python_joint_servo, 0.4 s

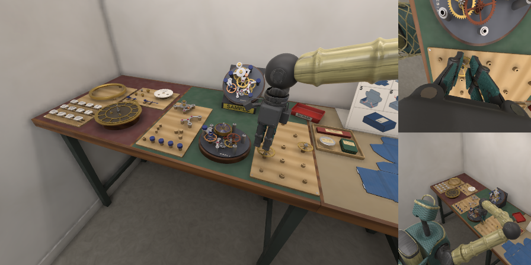R joints 136 38 54 118 -60 -72 -3, 615 -120 68, 0 -1 -100, 92 -40 0, 17. Torso joints 458. Base. Camera 135 14 452, 78 14 -61, 17 -99 0
arm.servo_j([2.372, 0.662, 0.945, 2.059, -1.044, -1.264, -0.051])
arm.gripper.move(0.017)
torso.move(0.458)
base.move(0.000, 0.000, 0.000)

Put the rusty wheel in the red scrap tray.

arm.servo_j([2.335, 0.526, 1.009, 1.946, -0.988, -1.270, -0.026])
torso.move(0.459)
